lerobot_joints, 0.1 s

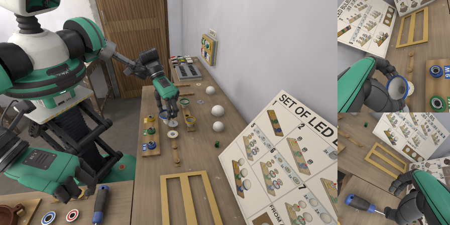R joints 32 43 -1 115 57 -92 -3, 506 -276 955, 1 0 -100, 89 45 1, 32, tips 15 23 124, 24 71 125, 6 70 125, -10 40 66, -22 39 59. L joints 47 33 -34 114 40 -87 22, 526 102 919, 0 -1 -100, -91 41 0, 50, tips 15 -14 124, 25 -78 126, 7 -80 125, -10 -42 56, -22 -42 51. Torso joints 225. Base. Camera 797 -351 1297, -40 71 -58, 89 46 -6
{"right_j1.pos": 31.6, "right_j2.pos": 42.8, "right_j3.pos": -1.3, "right_j4.pos": 115.4, "right_j5.pos": 56.7, "right_j6.pos": -91.6, "right_j7.pos": -2.6, "right_grip.pos": 33, "right_thumb_x.pos": 14.9, "right_thumb_y.pos": 23.4, "right_thumb_z.pos": 124.2, "right_index_x.pos": 23.5, "right_index_y.pos": 70.5, "right_index_z.pos": 125.5, "right_middle_x.pos": 6.4, "right_middle_y.pos": 70.3, "right_middle_z.pos": 125.5, "right_ring_x.pos": -9.9, "right_ring_y.pos": 40.2, "right_ring_z.pos": 65.7, "right_little_x.pos": -21.6, "right_little_y.pos": 39.2, "right_little_z.pos": 59.5, "left_j1.pos": 47.1, "left_j2.pos": 32.8, "left_j3.pos": -34.3, "left_j4.pos": 113.7, "left_j5.pos": 40.3, "left_j6.pos": -86.7, "left_j7.pos": 22.1, "left_grip.pos": 52, "left_thumb_x.pos": 14.9, "left_thumb_y.pos": -14.2, "left_thumb_z.pos": 124.4, "left_index_x.pos": 25.1, "left_index_y.pos": -78.2, "left_index_z.pos": 125.5, "left_middle_x.pos": 6.7, "left_middle_y.pos": -80.0, "left_middle_z.pos": 125.2, "left_ring_x.pos": -10.3, "left_ring_y.pos": -42.0, "left_ring_z.pos": 55.9, "left_little_x.pos": -22.0, "left_little_y.pos": -42.1, "left_little_z.pos": 51.2, "t1.pos": 224.6, "forward.pos": 0.0, "left.pos": 0.0, "turn_left.pos": 0.0}

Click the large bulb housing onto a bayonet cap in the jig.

{"right_j1.pos": 31.6, "right_j2.pos": 42.8, "right_j3.pos": -1.2, "right_j4.pos": 115.4, "right_j5.pos": 56.7, "right_j6.pos": -91.6, "right_j7.pos": -2.6, "right_grip.pos": 34, "right_thumb_x.pos": 15.0, "right_thumb_y.pos": 23.2, "right_thumb_z.pos": 124.2, "right_index_x.pos": 23.5, "right_index_y.pos": 70.6, "right_index_z.pos": 125.0, "right_middle_x.pos": 6.4, "right_middle_y.pos": 70.2, "right_middle_z.pos": 125.5, "right_ring_x.pos": -9.9, "right_ring_y.pos": 40.2, "right_ring_z.pos": 65.7, "right_little_x.pos": -21.4, "right_little_y.pos": 39.3, "right_little_z.pos": 59.5, "left_j1.pos": 49.0, "left_j2.pos": 27.4, "left_j3.pos": -39.0, "left_j4.pos": 112.9, "left_j5.pos": 37.8, "left_j6.pos": -87.4, "left_j7.pos": 22.8, "left_grip.pos": 36, "left_thumb_x.pos": 19.2, "left_thumb_y.pos": -58.0, "left_thumb_z.pos": 109.3, "left_index_x.pos": 22.0, "left_index_y.pos": -54.9, "left_index_z.pos": 119.8, "left_middle_x.pos": 5.9, "left_middle_y.pos": -57.1, "left_middle_z.pos": 118.2, "left_ring_x.pos": -10.2, "left_ring_y.pos": -43.6, "left_ring_z.pos": 55.3, "left_little_x.pos": -21.5, "left_little_y.pos": -41.6, "left_little_z.pos": 51.7, "t1.pos": 224.6, "forward.pos": 0.0, "left.pos": 0.0, "turn_left.pos": 0.0}
